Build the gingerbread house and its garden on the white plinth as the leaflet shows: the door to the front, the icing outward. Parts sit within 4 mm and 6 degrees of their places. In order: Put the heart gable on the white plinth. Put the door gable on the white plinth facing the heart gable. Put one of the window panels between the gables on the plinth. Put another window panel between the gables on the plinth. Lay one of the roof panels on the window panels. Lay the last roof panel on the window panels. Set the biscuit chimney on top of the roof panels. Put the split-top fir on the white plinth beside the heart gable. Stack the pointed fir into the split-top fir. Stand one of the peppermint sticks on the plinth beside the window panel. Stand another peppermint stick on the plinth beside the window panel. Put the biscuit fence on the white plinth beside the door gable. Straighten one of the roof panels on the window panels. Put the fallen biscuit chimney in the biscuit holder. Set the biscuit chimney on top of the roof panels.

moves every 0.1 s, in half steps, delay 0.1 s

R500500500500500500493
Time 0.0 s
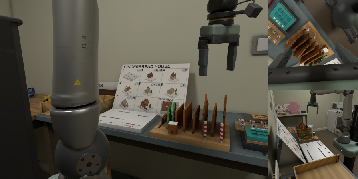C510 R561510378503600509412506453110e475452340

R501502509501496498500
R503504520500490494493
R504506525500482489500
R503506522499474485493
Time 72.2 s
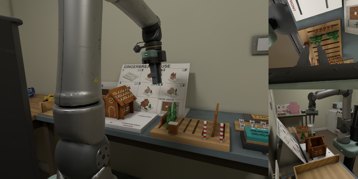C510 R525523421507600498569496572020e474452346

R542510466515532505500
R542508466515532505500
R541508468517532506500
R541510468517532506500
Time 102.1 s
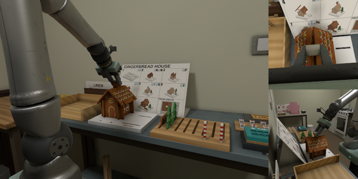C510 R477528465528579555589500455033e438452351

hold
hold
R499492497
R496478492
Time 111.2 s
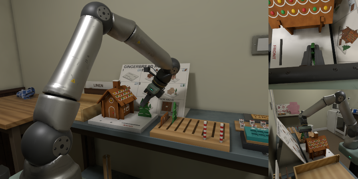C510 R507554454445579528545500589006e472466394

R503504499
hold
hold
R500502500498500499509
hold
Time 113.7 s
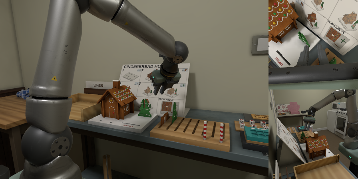C510 R526536440485573567596496526020e460454368

R523510478504538501500
R523512478504536501500
R523514478504536501500
R523516478504536501500
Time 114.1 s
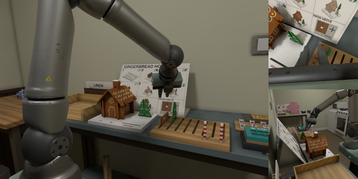C510 R532539434506570571600497494020e456453363

R522516480504536501500
R522520485504538501500
R519524488504538499500
R520528490504536499500
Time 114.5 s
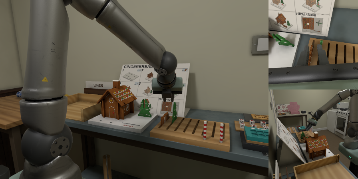C510 R536544431524568569595499469020e454452360

R519530494504530501500
R515530501502520501500
R508522503500510500500
R501510503500504500500
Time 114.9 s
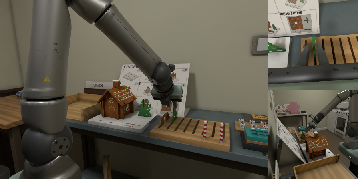C510 R539550431535567566588500453020e456453363

R500502500
hold
hold
R504512506
R509526512
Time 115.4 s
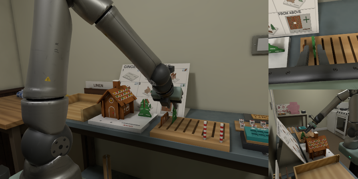C510 R539550431535567566588500453020e456453364

R510532514
R507528511
R504516506
hold
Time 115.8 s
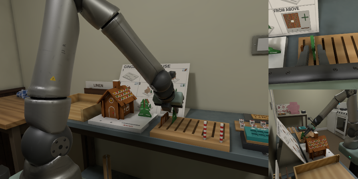C510 R541557434535567566588500453020e460455370

R500500500
R500500500500500500493
hold
hold
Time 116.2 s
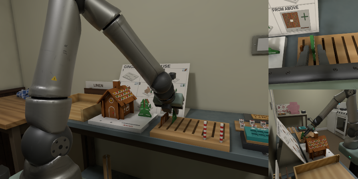C510 R541557434535567566588500453013e460455370

R500500500500500500495
hold
R500500500500500500497
hold
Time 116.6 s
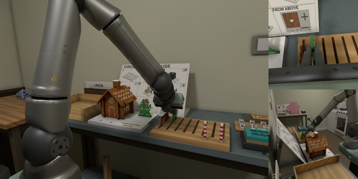C510 R541557434535567566588500453007e460455370

hold
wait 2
R500486500500500500504
R500470500
R497454501
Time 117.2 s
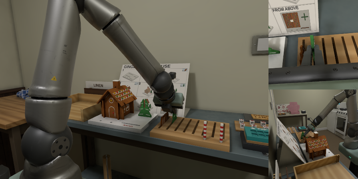C510 R541553434535567566588500453006e459454367

R492442506
R474428514
R455420524
R440424532500498500500
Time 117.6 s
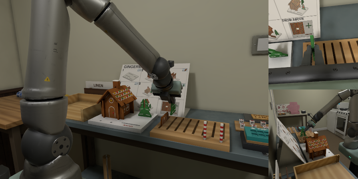C510 R535538437535567566588500453006e450452356

R430436537
R419450543
R416464545
R422484540500498500500
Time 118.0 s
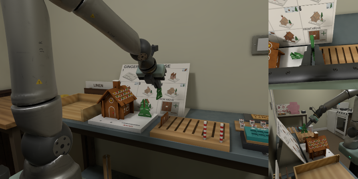C510 R520527445534567566589500454006e441452346

R435502534
R460516522
R482522509
R496516501
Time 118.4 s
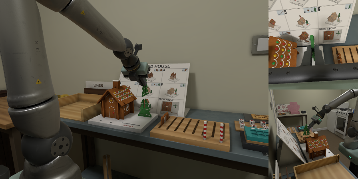C510 R508529451534567566589499455006e440452346

hold
hold
hold
R502506501
